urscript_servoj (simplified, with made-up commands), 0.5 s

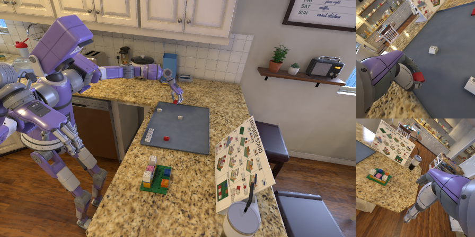R joints 105 72 -31 115 -93 112 -144, 382 -334 388, 0 0 -100, 100 0 0, 96, tips 15 -12 123, 21 106 124, 4 106 125, -13 107 122. L joints 79 68 -57 49 105 -60 -48, 523 562 67, 0 0 -100, -95 30 0, 25, tips 15 -26 124, 24 -66 125, 6 -66 125, -10 -42 56. Torso joints 484. Base. Camera 781 -641 782, -15 80 -58, 97 24 8
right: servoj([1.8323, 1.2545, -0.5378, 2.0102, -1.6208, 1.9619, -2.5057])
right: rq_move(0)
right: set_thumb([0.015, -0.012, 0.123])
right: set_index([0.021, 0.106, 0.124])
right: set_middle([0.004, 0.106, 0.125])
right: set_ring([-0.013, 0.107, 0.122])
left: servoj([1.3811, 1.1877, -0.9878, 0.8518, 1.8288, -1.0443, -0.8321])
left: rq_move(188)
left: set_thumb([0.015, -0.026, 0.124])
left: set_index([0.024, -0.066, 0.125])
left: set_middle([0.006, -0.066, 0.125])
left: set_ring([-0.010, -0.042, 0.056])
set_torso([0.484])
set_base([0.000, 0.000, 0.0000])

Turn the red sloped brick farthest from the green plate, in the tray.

right: servoj([1.8329, 1.2546, -0.5374, 2.0110, -1.6200, 1.9625, -2.5048])
left: servoj([1.4174, 1.0291, -0.9368, 0.5522, 1.8785, -1.2143, -1.2435])
left: rq_move(228)
left: set_thumb([0.019, -0.063, 0.108])
left: set_index([0.021, -0.047, 0.118])
left: set_middle([0.005, -0.048, 0.117])
left: set_ring([-0.010, -0.042, 0.057])
set_base([0.000, 0.000, 0.0002])
